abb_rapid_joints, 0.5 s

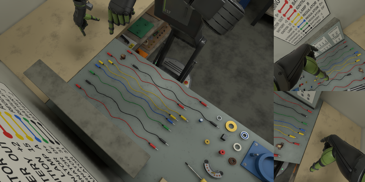R joints 69 76 -52 114 82 -98 48, 390 -367 193, -38 11 -92, 89 -22 -39, 72, tips 15 -12 123, 15 106 124, 6 44 75, -10 40 66, -22 39 60. L joints 128 7 -77 83 90 -103 76, 424 -52 455, 0 0 -100, -100 0 0, 72, tips 15 12 123, 15 -106 124, 6 -44 75, -10 -40 66, -22 -39 60. Torso joints 458. Base. Camera 732 302 922, -26 -27 -93, -64 77 -5
T_ROB_R: MoveAbsJ [69.0,76.5,-52.2,113.7,82.1,-98.2,48.1], vmax, fine, tool0;
T_ROB_R: g_MoveTo 71.9;
T_ROB_R: Set_thumb [15.1,-12.3,123.0];
T_ROB_R: Set_index [15.4,105.5,123.8];
T_ROB_R: Set_middle [6.0,43.8,74.6];
T_ROB_R: Set_ring [-9.8,40.4,66.3];
T_ROB_R: Set_little [-21.7,39.2,60.1];
T_ROB_L: MoveAbsJ [128.2,7.0,-77.2,83.1,89.6,-103.0,76.1], vmax, fine, tool0;
T_ROB_L: g_MoveTo 71.9;
T_ROB_L: Set_thumb [15.1,12.3,123.0];
T_ROB_L: Set_index [15.4,-105.6,123.8];
T_ROB_L: Set_middle [6.0,-43.7,74.5];
T_ROB_L: Set_ring [-9.8,-40.4,66.3];
T_ROB_L: Set_little [-21.7,-39.2,60.1];
Set_torso [457.7];
Set_base [0.0,0.0,0.0];

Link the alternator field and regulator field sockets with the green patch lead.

T_ROB_R: MoveAbsJ [83.9,60.0,-78.6,118.2,66.4,-100.1,57.3], vmax, fine, tool0;
T_ROB_R: Set_thumb [14.9,-12.0,123.1];
T_ROB_R: Set_index [15.4,105.6,124.1];
T_ROB_R: Set_middle [5.9,43.5,75.0];
T_ROB_R: Set_ring [-9.8,40.6,66.5];
T_ROB_R: Set_little [-21.4,39.5,60.4];
T_ROB_L: MoveAbsJ [127.9,7.1,-77.3,83.8,89.5,-102.8,76.7], vmax, fine, tool0;
T_ROB_L: Set_thumb [15.0,12.0,123.1];
T_ROB_L: Set_index [15.4,-105.7,124.1];
T_ROB_L: Set_middle [5.9,-43.4,75.0];
T_ROB_L: Set_ring [-9.8,-40.6,66.5];
T_ROB_L: Set_little [-21.4,-39.5,60.4];
Set_torso [461.5];
Set_base [0.1,0.1,0.0];
